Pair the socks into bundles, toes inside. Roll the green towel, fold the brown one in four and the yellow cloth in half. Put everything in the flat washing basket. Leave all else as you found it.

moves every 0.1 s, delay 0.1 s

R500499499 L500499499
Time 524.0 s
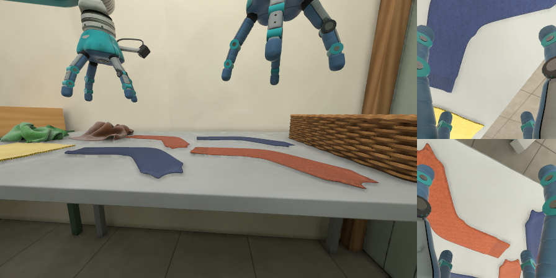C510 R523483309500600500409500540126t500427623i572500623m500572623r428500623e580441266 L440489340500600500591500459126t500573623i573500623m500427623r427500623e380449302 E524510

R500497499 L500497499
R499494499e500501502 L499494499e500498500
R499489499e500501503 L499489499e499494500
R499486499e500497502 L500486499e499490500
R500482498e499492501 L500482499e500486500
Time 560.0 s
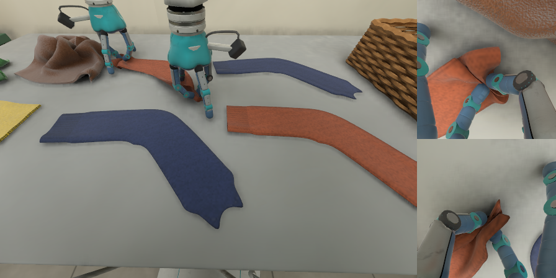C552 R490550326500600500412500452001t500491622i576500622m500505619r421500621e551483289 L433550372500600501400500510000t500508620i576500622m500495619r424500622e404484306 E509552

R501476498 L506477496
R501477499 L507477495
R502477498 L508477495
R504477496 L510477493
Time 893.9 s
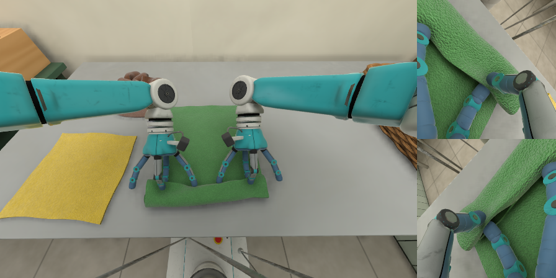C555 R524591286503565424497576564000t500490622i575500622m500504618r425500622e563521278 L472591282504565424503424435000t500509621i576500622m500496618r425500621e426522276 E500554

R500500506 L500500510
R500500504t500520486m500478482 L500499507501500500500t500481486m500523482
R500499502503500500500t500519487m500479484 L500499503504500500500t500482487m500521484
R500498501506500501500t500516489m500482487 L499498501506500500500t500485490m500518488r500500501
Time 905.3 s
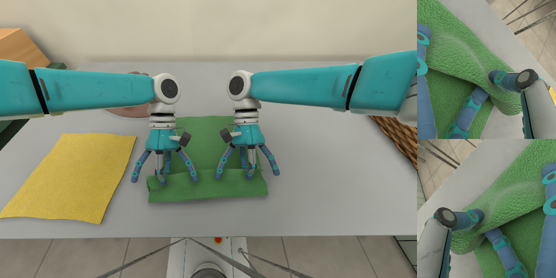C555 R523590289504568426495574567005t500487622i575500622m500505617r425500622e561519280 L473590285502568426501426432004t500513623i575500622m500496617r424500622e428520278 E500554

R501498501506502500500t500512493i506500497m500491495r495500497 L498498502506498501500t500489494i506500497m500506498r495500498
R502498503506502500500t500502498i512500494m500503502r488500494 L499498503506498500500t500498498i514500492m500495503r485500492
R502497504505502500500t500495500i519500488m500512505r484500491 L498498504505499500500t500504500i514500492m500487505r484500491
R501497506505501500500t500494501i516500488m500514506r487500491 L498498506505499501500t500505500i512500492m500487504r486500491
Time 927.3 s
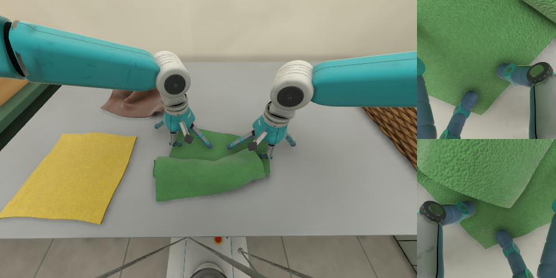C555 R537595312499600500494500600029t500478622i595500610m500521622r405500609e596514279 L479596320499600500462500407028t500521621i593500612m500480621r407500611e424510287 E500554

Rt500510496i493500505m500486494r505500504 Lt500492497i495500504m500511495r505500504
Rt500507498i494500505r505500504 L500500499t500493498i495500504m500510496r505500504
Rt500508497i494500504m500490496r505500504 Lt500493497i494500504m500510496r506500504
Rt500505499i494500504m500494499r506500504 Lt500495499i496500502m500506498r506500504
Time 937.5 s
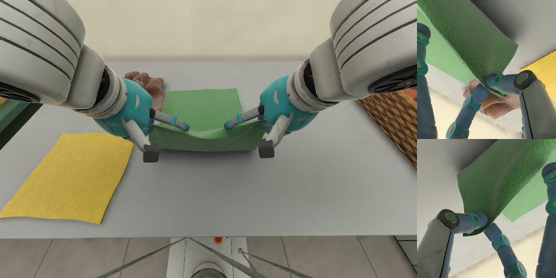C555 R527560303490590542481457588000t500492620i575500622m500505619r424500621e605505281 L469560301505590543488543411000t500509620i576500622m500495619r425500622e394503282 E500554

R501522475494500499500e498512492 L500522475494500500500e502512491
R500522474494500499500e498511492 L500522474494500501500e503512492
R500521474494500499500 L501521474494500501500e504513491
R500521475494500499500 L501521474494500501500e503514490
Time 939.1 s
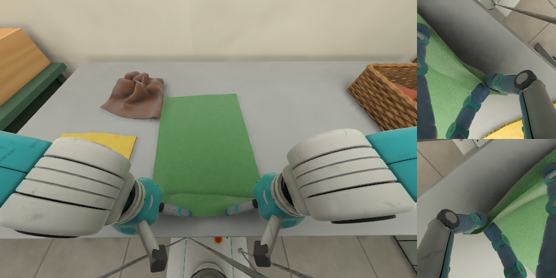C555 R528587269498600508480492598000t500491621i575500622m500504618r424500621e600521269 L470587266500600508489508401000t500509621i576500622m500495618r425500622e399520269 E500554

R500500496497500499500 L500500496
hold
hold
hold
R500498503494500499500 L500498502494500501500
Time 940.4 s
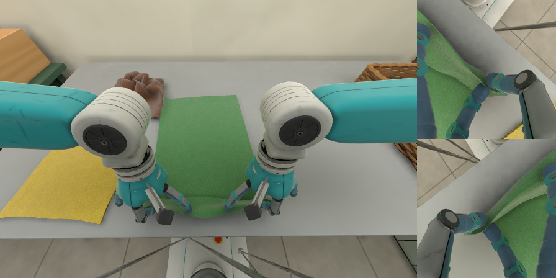C555 R528586272506596472481528594000t500491621i575500622m500504618r424500621e594519275 L470586269497596472492472404000t500509621i576500622m500496618r425500622e402517274 E500554

R500500508488501498500m500477481 L499500506487498500500
R500500508487501498500 L500500507488498500500
R499501508487500498500 L500501507488498501500
R499501508488500497500 L500501507488498501500
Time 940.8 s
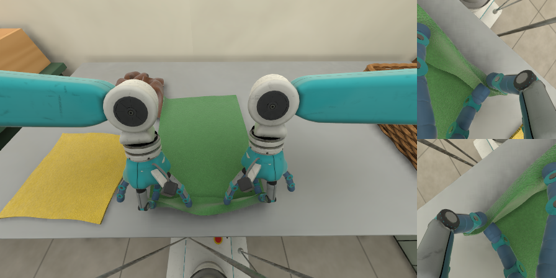C555 R527587276509588452483548586000t500491621i575500622m500504618r424500621e587518278 L470586272498588452495452412000t500509621i576500622m500496618r425500622e406517277 E500554

R500502508488501497500 L499502506487498501500
R500502508488501498500 L499502507487498501500
R500502507488500498500 L500502506488498501500
R500503507489501498500 L500503506489499501500
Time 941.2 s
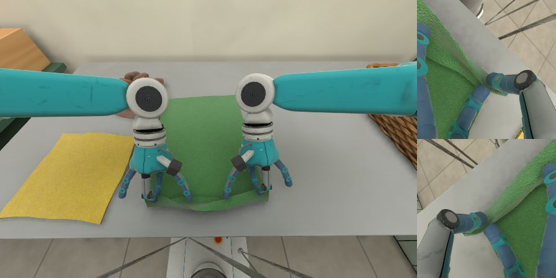C555 R527588279511577437486564576000t500491621i575500622m500504618r424500621e578519280 L470587275498577436498436423000t500509621i576500622m500496618r425500622e413518278 E500554

R499504506489501498500 L499504506489499500500
R500505506489501498500 L499505506489498500500
R500505506490501498500 L499505506490498500500
R500505505491502498500 L500505505491499500500
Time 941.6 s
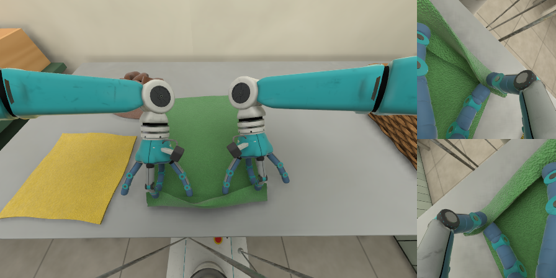C555 R527589282512566426488575565000t500491621i575500622m500504618r424500621e570519280 L470589277500566425500425434000t500509621i576500622m500496618r425500622e419519278 E500554

R500505504492501498500 L500505504492499501500
R500504503494501499500 L500504503494499501500m500522482
L499501501497500500500
hold
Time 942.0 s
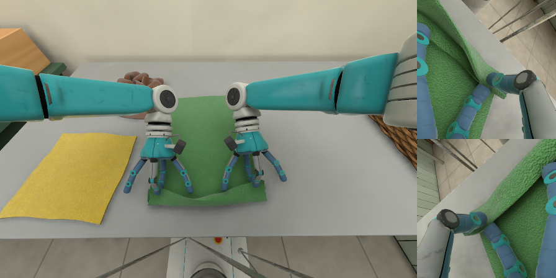C555 R527592283512556418491583555000t500491621i575500622m500504618r424500621e552517279 L470592279501556417501417444000t500509621i576500622m500496618r425500622e430520278 E500554

hold
R501499499500500499500
hold
hold
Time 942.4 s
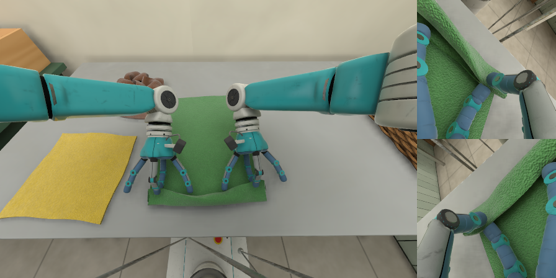C555 R527592284512556418492583556000t500491621i575500622m500504618r424500621e552517279 L469592279500556417501417444000t500509621i576500622m500496618r425500622e430520278 E500554

hold
R500499501505500501500 L500499500505499500500
R499498501509501502500 L500499500510499499500
R500497500512502503500t500518487m500479483 L500498500512499499500t500481487m500521484
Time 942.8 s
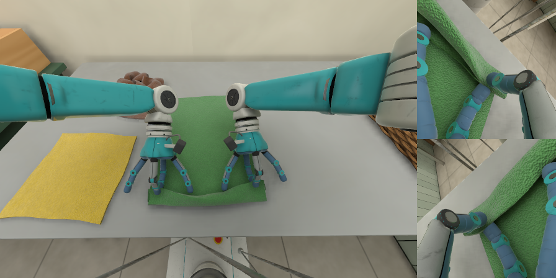C555 R527592284512559420491581558000t500491621i575500622m500504618r424500621e555518279 L470592279501558419501419442000t500509621i576500622m500496618r425500622e428520278 E500554

R500498499514502504500t500517489m500480485e542500503 L501498500514498499500t500482488m500520485
R500498500515501504500t500515491m500483488r501500501 L500498500516498499500t500484490m500517488
R500497500516501504500t500513492m500485490 L500498500516499498500t500486491m500515490
R500497500516502504500t500512493i501500500m500486491r500500501 L500498500516498498500t500489493m500511493
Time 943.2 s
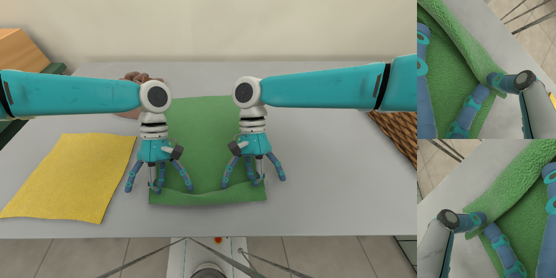C555 R526592285506576435489565575000t500491621i575500622m500505619r424500622e577518281 L470592280504576435501435424000t500509621i576500622m500496618r425500622e413519277 E500554

R500498500516502504500t500508496i507500497m500492496r493500496 L500498500517498499500t500492496m500507497e477494499
R500498500516502504500t500500499i514500492m500503501r485500491 L500498500517499499500t500493496m500506497
R500498500516502503500t500496501i516500490m500509503r485500491 L500498500516499499500t500496498i507500497m500501500r493500496
R500498501515502504500t500493501i513500490m500512503r488500492 L499498500515498498500t500503500i512500494m500493502r484500490
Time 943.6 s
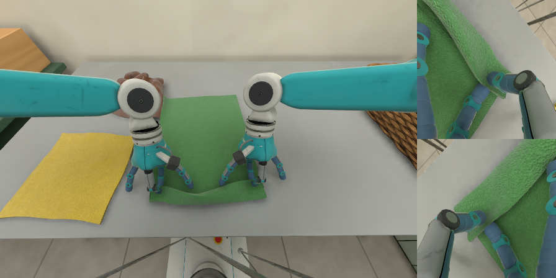C555 R526591285500589455488544589004t500489622i584500617m500507620r415500617e588517279 L470592281506590456502456410002t500510622i576500622m500495619r424500622e404517276 E500554

R500499501513502505500t500493501i509500493m500511503r492500494 L499498501513498497500t500506501i515500491m500489504r486500492
R500500501510502505500t500494501m500508502 L500499501511498496500t500509502m500487504r489500493
R501500501509501506500r497500497 L500501500510498496500t500507501m500490502r491500493
R501500501509501506500t500496500m500504500 L499501501510499496500t500506501i504500496m500493501
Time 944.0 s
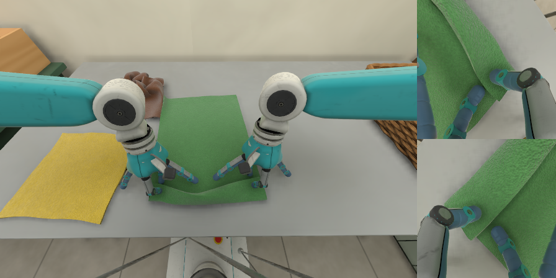C555 R526592286493595471488529595022t500482623i595500609m500518623r406500611e594517277 L470591281511595472503471404016t500516623i590500614m500486622r410500613e400516274 E500554

R501500500509502506500r497500497 L499500500510499496500t500504500i504500497m500495500
R500500500510502505500 L499500499511498496500
R501499499513501504500r497500497 L499499498513499497500
R501498498515500504500m500501500r497500497 L499498498516500498500t500501500i503500497
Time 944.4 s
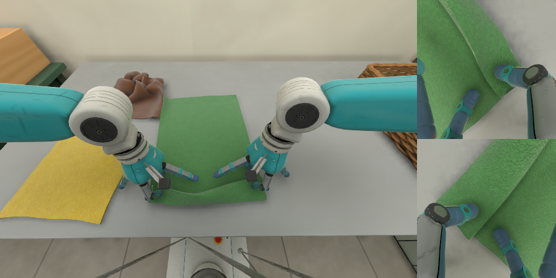C555 R526592287485598485489514598029t500479623i596500609m500521623r406500611e600518273 L469592282517598487505486401029t500521623i592500612m500479623r404500609e394517270 E500554

R501496497516500504500 L500496497517501498500t500501500i503500497
R500495496517500504500 L500495497517501498500i503500497
R500495496517499504500 L500496497517500499500i502500498
R501495496516499504500e511504484 L500496496517500499500
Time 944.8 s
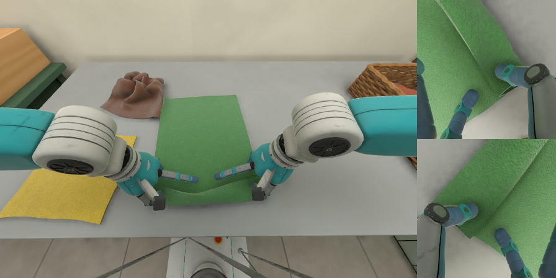C555 R526591287478597508489490599030t500478623i596500609m500522623r406500611e606520267 L469591282520597511504510401031t500522623i593500611m500478623r404500609e390519264 E500554

R501496497516500504500 L500496496517501498500
R500497496513500504500t500501500m500498500r497500498 L500497496514501498500i504500496m500501500
R500498496505499502500t500504498i499500501m500493497r498500498 L500499496505501499500t500496498i504500497m500507497r501500501e498501496
R500499496497498500500t500504500i501500500m500495500r498500498 L500499497497501500500t500496500i504500496m500505500r500500499
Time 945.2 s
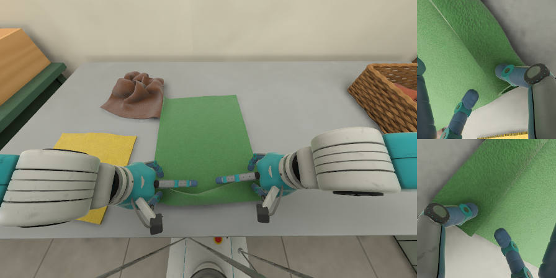C555 R526590286473592529490468594030t500479623i596500609m500522623r406500611e610522259 L469590281522592533504533406031t500522623i592500612m500478623r404500609e388523256 E500554

R500500497493498499500t500505498i499500501m500493497r500500499 L500500497493501500500r500500499
R500501497493499499500t500498501i499500500m500502501r499500499 L500500496492501500500t500498501m500502501r499500499
R500500496493499499500t500503501i500500499m500498501 L500500496493502500500t500496501m500503501
R500500496492498499500t500506498i501500499m500491497r501500501 L500500497492502500500t500497499i501500500m500506498r500500501
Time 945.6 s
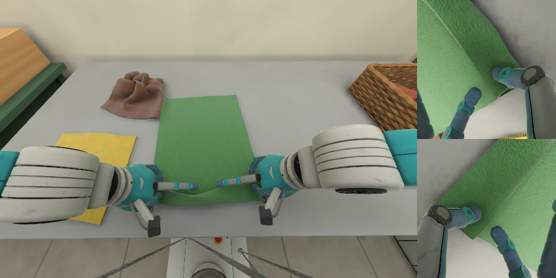C555 R527591284473594520487475596021t500482622i594500611m500516622r405500609e610521262 L469590279523594524502524403021t500517623i596500609m500483623r403500608e388521259 E500554

R500500498489498498500t500500501m500501501r499500500 L500500498488502500500t500499500m500501500r501500501
R500500500485498497500t500502499i503500497m500497499 L500500500485502501500t500499500m500501500
R500499501484497497500t500507497i500500499m500491495r504500503 L500499501484503501500m500499501
R500498500484497497500t500509496i497500503m500487494r505500504 L501499500484503500500
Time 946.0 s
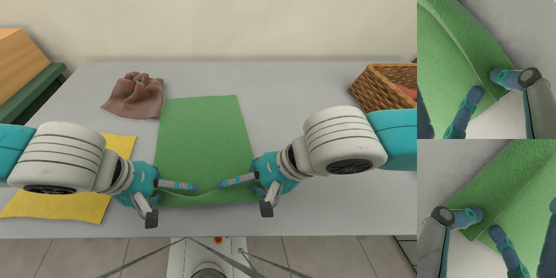C555 R527591283476597502483494598014t500485622i593500611m500513622r404500608e607517268 L469591278523597506499506400016t500515623i596500608m500486623r404500609e389517266 E500554

R499498500484497497500t500497502i498500501m500504502r500500501e488492518 L500499500484502500500
R499499500485497497500t500496502i505500496m500505503r497500498 L500499500484502501500
R500500500485498497500t500501500i503500497m500499500r501500501 L500499500484503501500
R500499500484498497500t500498501i505500495m500505502r498500498 L500499500484503501500
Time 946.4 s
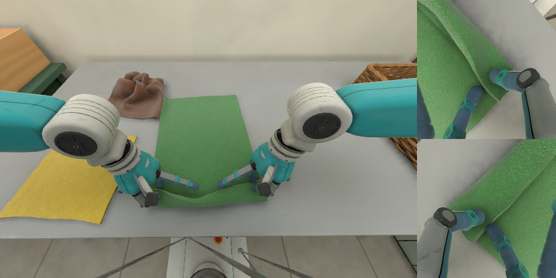C555 R527591283480596481479514597010t500487622i591500613m500510621r405500610e603515274 L469591278522596485496485401016t500514623i596500609m500485623r404500609e391515270 E500554

R500499500484497497500r499500499 L500499499484502501500e513497512
R499499498487496497500t500494502m500508503 L501499499487503501500t500503500m500497500
R499499497497495499500i503500497m500505501 L501499497496505500500
R500499495505493501500t500495500m500506500 L500499495505507500500t500505500m500495500
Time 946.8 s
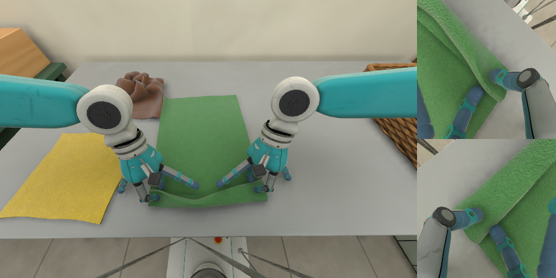C555 R526591282486590459476537590018t500484623i592500612m500515623r404500609e596515278 L470591277520590462491463408018t500516623i596500609m500484623r404500609e397513275 E500554

R500499493509492502500m500504500 L500499493509508500500
R500499494509492501500t500495500i506500495m500505500 L501499494509509500500t500505500m500495500
R501500495509492501500 L501500495509508500500t500503500
R500500496510493501500i503500497m500503500 L500500496510507500500
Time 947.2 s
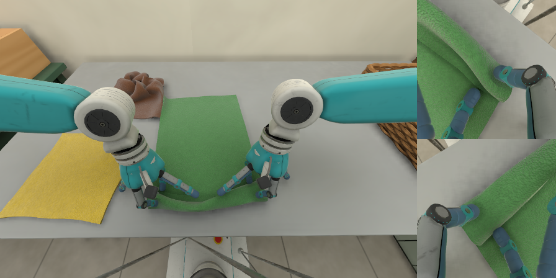C555 R527591280488594468466527590027t500480623i593500612m500520623r404500609e598514278 L470591275516594470480473406027t500520623i596500609m500480623r404500609e396513275 E500554

R500501496513496502500i502500498 L500500496513504500500
R500501496515499502500 L500501496515501500500
R501501496516500502500i502500498e509502493 L500501496516500500500
R500502497516500502500i503500497 L500501497516500501500
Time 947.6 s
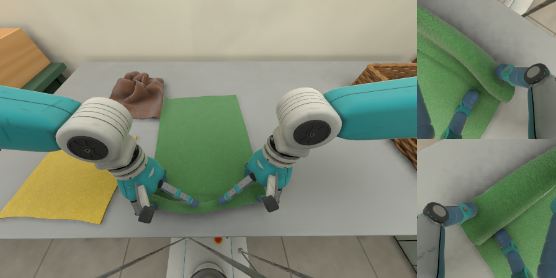C555 R527592279487598485459509591032t500477623i594500610m500523623r404500609e601515275 L470592274515598486474490404031t500522623i596500609m500478623r404500609e395514274 E500554

R500503498516500502500 L500502497516500501500
R501504497516500502500 L501503497517500500500
R501503498516500502500 L501503497517500500500
R500503498514500502500t500499500 L500503498515500500500
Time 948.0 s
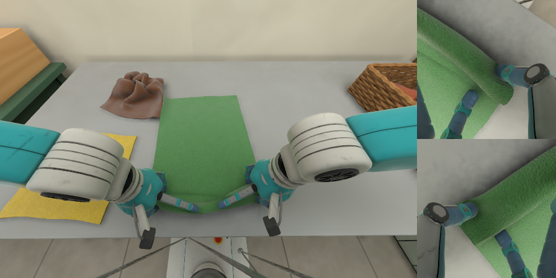C555 R527593279484598511460483590032t500478623i594500610m500523623r404500609e604518269 L470593274514598514475517405030t500521623i596500609m500478623r404500609e394519267 E500554

R500502499508500501500
Rt500497501 L499501501503500500500t500502501
Rt500496502 Lt500504502
hold
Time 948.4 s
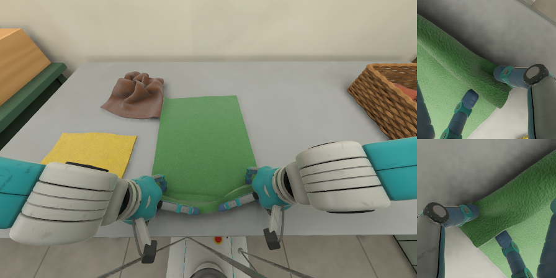C555 R527594279482596520460474588030t500480622i594500610m500523623r404500609e605520267 L470594274514596524475527407029t500520622i596500609m500478623r404500609e394521265 E500554

Rt500495502 Lt500505502
R501501501500501499500t500498501i502500498m500498499 L499501501499500501500t500503502m500501500
R501502502497501497500t500502500i501500499m500493498r502500502 L499502502496500503500e505496508
R501502503494500495500t500506498i498500502m500488495r505500504 L498502503493500504500t500502501m500502499
R501501503493500494500t500506498i495500504m500488495 L498502503492499505500m500501500
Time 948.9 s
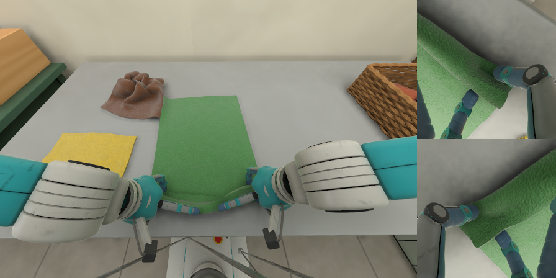C554 R527594279485597518460478589025t500482621i594500611m500519622r405500609e603519269 L470594274512597520474523406028t500520622i596500609m500478623r404500609e395520268 E500554

R500500502494501495500t500508497i495500504m500487494r505500504 L499501502493499505500t500501501m500501500
R500500500498500497500t500510495i495500504m500485492r505500504 L499500500t500496499i499500501m500509497r501500501
R500500497t500513493i496500503m500482489r505500504 L499500498500500501500t500488495i496500503m500520490r505500504
R500500495501500499500t500514492m500481488r506500504 L499501496502500501500t500480488i495500504m500530480
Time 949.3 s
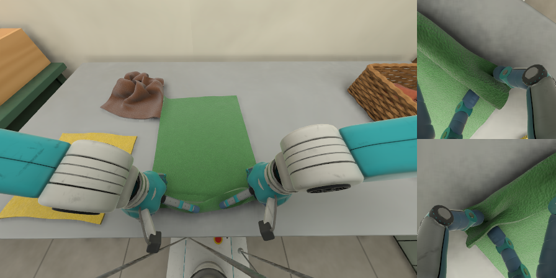C555 R527595279491599512459485590007t500488619i589500615m500509617r410500614e601519271 L470594274507599513474514405024t500518622i596500609m500481623r404500609e397519269 E500554

R500499496502501499500t500515491i497500502m500481487r506500504 L500500496502500501500t500481488i495500504m500527481r505500504
R500499496502500500500m500480486r505500503 L500499496502500501500i495500504m500520486r505500504
R500500496502500500500t500516490m500479485r505500503 L500499496502500500500t500486491i495500504r505500504
R500500497503500500500i499500501m500478485 L500500496503500500500t500485491i494500504m500520486r506500504
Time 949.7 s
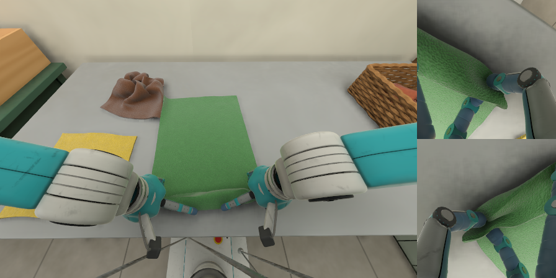C555 R527595278492599514459484590003t500490619i585500617m500507617r417500618e601520270 L469595273505599516474517405003t500510618i591500613m500494617r410500613e398520268 E500554

R500499497503500500500t500517489i498500501 L500500497503500500500t500484490i494500504m500521485r506500504
R500499497503500501500i499500501r502500501 L501500497502500500500t500483489i494500504m500522484r506500504
Rt500518488m500477483 L500500498502500500500t500483489i494500503r506500503
R500500498501500500500i502500498 Lm500523483
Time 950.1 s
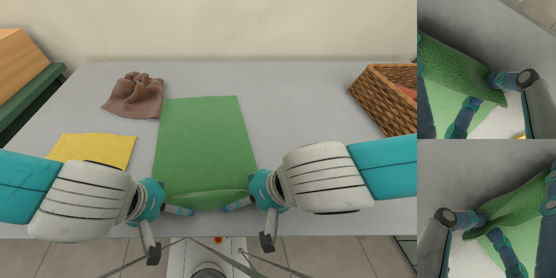C555 R527595277491598518459480589003t500490620i582500619m500507618r420500620e601521268 L470595272506598520474520406003t500509619i584500618m500493618r417500618e398521267 E500554

R500500499r501500500 Lt500483488i497500502r503500502
Rm500476482 Lt500483488i496500502m500524482r504500502
Rr502500501
Rr503500501 L500500499i498500501r501500500
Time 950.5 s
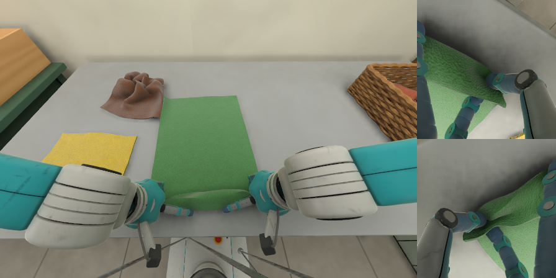C555 R527595277491598519459479589003t500491620i581500620m500507618r422500621e601521268 L470595272506598521474522406002t500509620i580500620m500493619r421500621e398522267 E500554

Rt500518487 Lt500482488i498500500m500524481r501500500
Lr501500500
R500499500499500499500 L500499500499500501500i498500501
R500496499495500496500e493496510 L500496500495499503500
R499493499492501493500 L501493501490499506500t500482487
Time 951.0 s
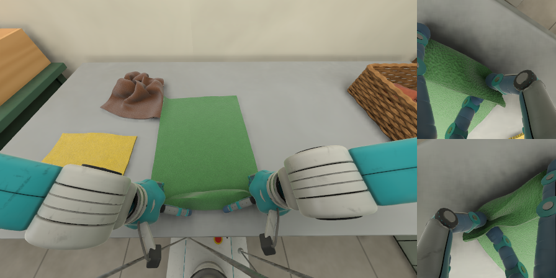C555 R527594277492598518459480589003t500490620i580500620m500507619r425500622e600521270 L470594271504598520474520406002t500508620i576500622m500493619r425500622e398521268 E500554

R499490500491501492500 L501491501489500507500
R499490500490501492500 L502490501489499506500
R499493501489501493500 L501492501488498505500e510493512
R499495503487502494500t500519487 L500495503487498504500
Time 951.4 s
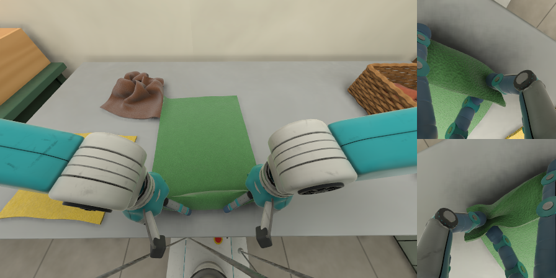C555 R527591276503600506459496591003t500490620i580500620m500506618r425500622e596519274 L470591271496600505474504404002t500509620i575500622m500494619r425500622e402520272 E500554

R499496505487502495500 L500497506486498503500m500524481
R499496506487502495500 L501497506486497503500
R499497507487502495500 L501497507486497504500
R499498507487503495500 L500497507487498504500
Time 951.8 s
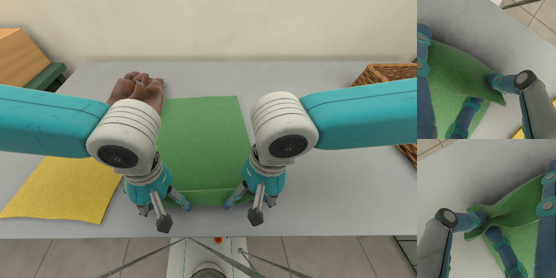C555 R527590278512598484463519591003t500490621i580500620m500506618r425500622e589517278 L470590273491598482478481404002t500509621i575500622m500494619r425500622e406517276 E500554

R499498508487503495500 L500498507487498503500
R499498507487502495500 L499499508486497503500
R500499507488502495500t500520486 L500499508486497503500
R500500507488503495500 L500499507487497502500
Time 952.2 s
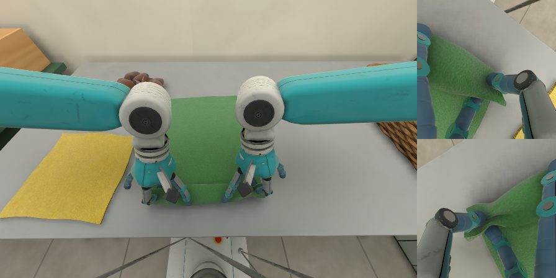C555 R527589280517593467467537587003t500489621i580500620m500505618r425500622e584517280 L470590276487593465482463409001t500509621i575500622m500494618r425500622e410517278 E500554

R500500508487503496500 L500500507487497502500
R499500508487503496500 L499501507487497503500
R499501507487503495500 L500501507487497503500
R500502507487503496500 L499501507486497502500t500480486
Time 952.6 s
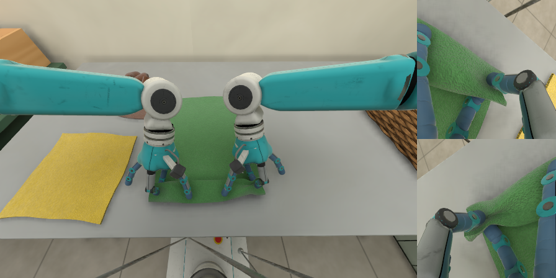C555 R527590284522582447475557578002t500489621i580500620m500505618r425500622e573517282 L470590279486582444488442419001t500509621i575500622m500495618r425500622e419518280 E500554

R500502506488504497500 L499502507487496502500
R500503505488504497500 L499503506488495502500
R500504505490504497500 L500503504490496501500m500523482
R500504504491504497500 L499504503491497501500
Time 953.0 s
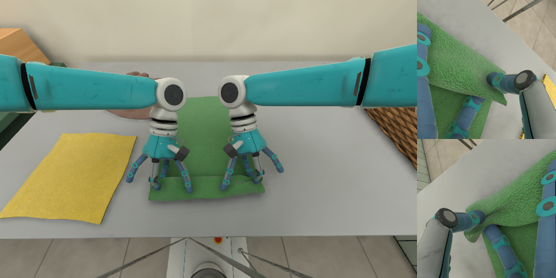C555 R526591286522569431482572567002t500489622i580500620m500504617r425500622e559517281 L469591282488569428494428431001t500510621i575500622m500495618r425500622e428518280 E500554

R501502502493503498500 L499503502493497501500
R501500500t500521485 L500500501
R501499500500500499500 Lt500479485
hold
